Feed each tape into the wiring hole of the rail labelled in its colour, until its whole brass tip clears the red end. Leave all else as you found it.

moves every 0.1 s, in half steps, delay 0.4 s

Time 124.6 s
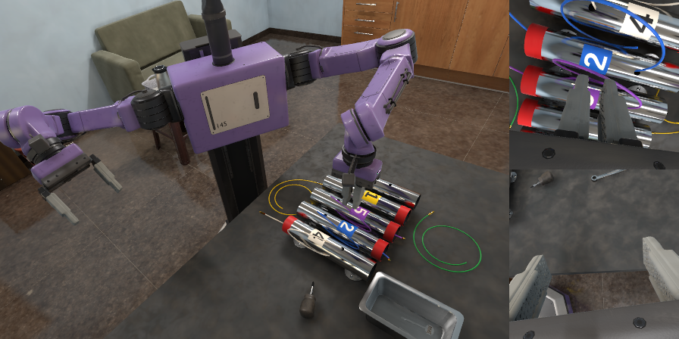C540 R403608359557571458441500419094e336606448 L540643377494600492420500560015e583585454

L503492495496500503500
hold
L500500500
hold
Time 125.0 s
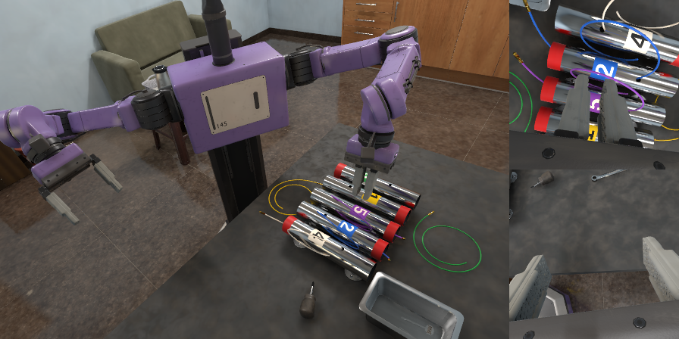C540 R403608359557571458441500419094e336606448 L544633373485597480420500560015e586585460

B500500501
B500500511
B500500527
R504500499 L502500502 B500500547
B500500560
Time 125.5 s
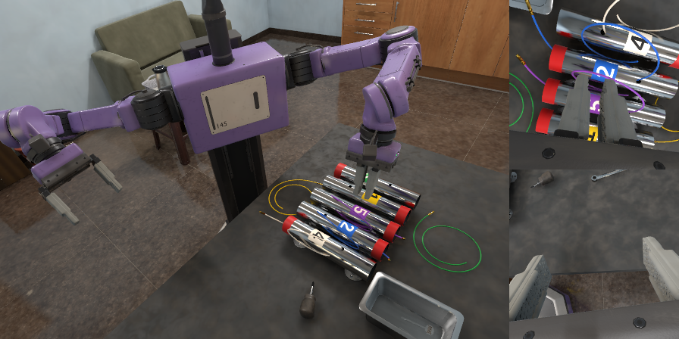C540 R403608359557571458441500419094e336606448 L544632373484597479420500560015e587585460

L507500503 B500500567
B500500564
B500500554
L498500500 B500500537
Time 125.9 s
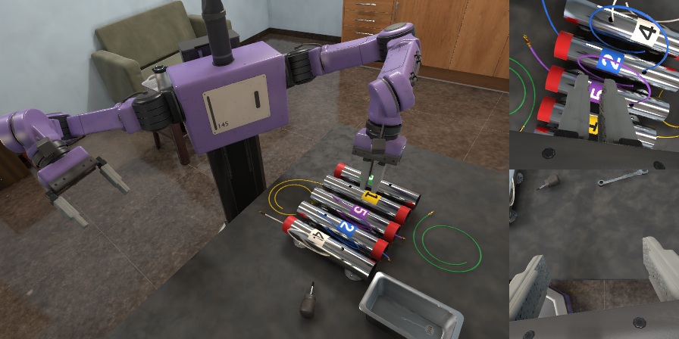C540 R411608356560570462446500416094e339606440 L551632378486597479416500555015e588585468

B500500517
R496500499 L497500496
L495500497
hold
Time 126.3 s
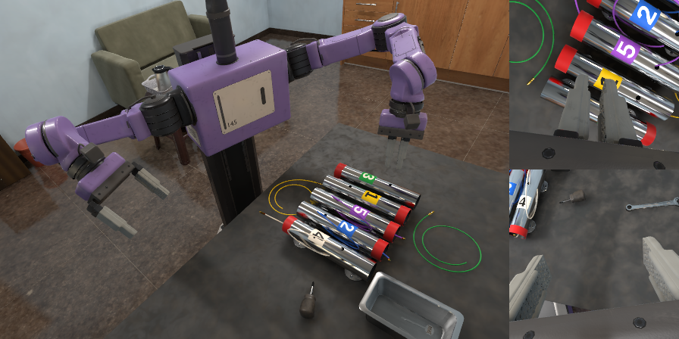C540 R436608349565571473462500408094e349606420 L570632396489597476408500540015e590585491

hold
hold
hold
hold
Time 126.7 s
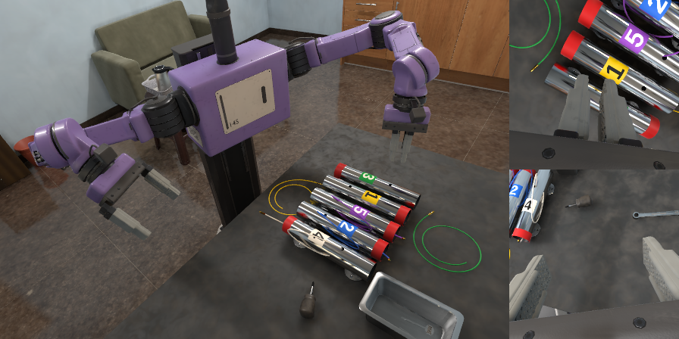C540 R440608348566571475465500406094e351606416 L572632399490597476407500537015e590585495

L502502500500492500532
L506506497500484500500
L511514496500468500500
L517520493500452500500
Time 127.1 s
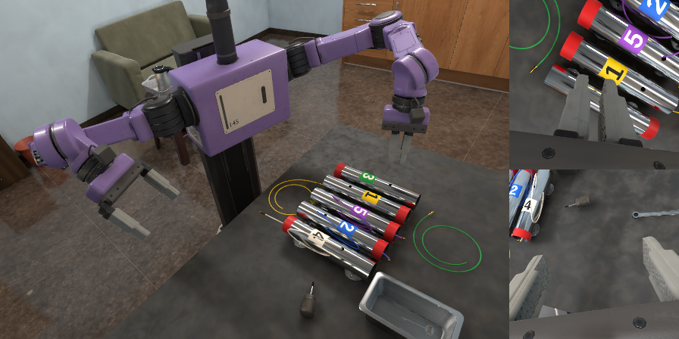C540 R440608348566571475465500406094e351606417 L572632399490597476407500537015e590585495

L523526490500434500500
L526530487500422500500
L530534486498414500500
L530536488498412498500
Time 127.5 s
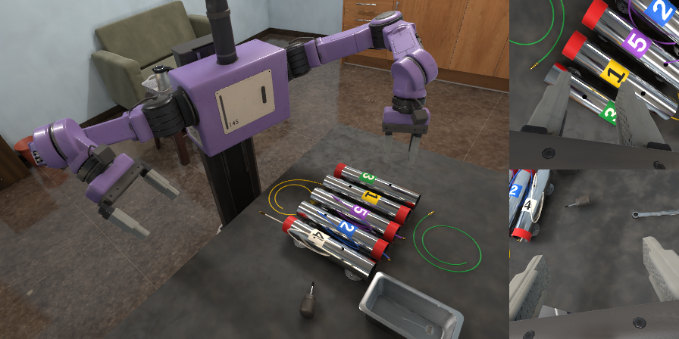C540 R440608348566571475465500406094e351606417 L573633398492597475405500531047e590585495

L533536490498410498500
L531536490500410498500
L531534490500410500500
L529536491500410500500
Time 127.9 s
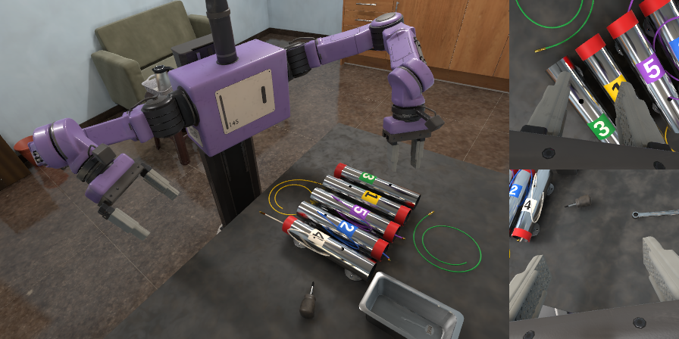C540 R440608348566571475465500406094e351606417 L577638396503597474401500488047e590586494

L531536490500410500500
L529536493500408498500
L529536493500410498500
L527536493500410498500
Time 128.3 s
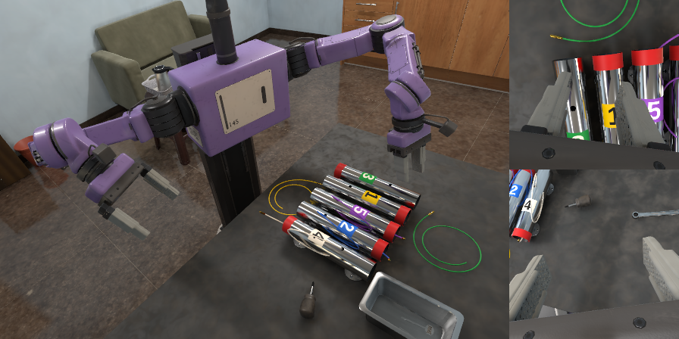C540 R440608348566571475465500406094e351606417 L582644395515597478418500443047e589587490

L527536493500410498500
L527536493500410498500
L525534493500410498500
L525536493500410498500
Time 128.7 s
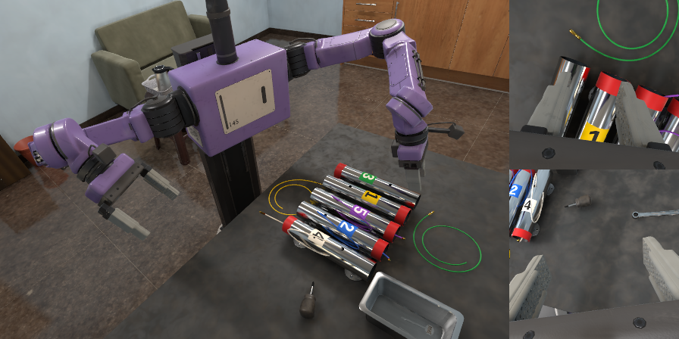C540 R440608348566571475465500406094e351606417 L586649394523596488454500411047e587588484

L525536493500410498500
L523536494500412498500
L521532494500418498500
L517528495500426500500
